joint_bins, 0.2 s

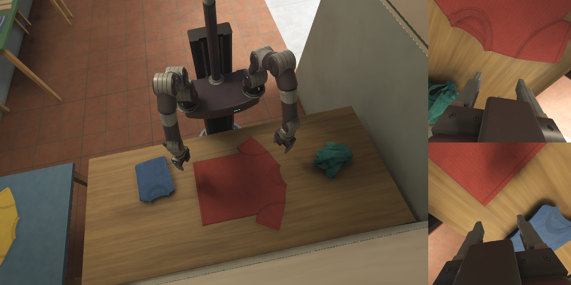R joints 15 17 22 117 1 24 -71, 366 -272 939, 0 1 -100, 82 -57 0, 69. L joints 11 15 28 107 0 29 -75, 393 255 943, 0 0 -100, -90 -44 0, 71. Torso joints 718. Base. Camera 845 -120 2073, -44 2 -90, 20 98 -7

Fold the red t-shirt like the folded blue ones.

119 135 132 122 127 124 110 187 123 134 129 127 130 120 110 179 128 128 128 128
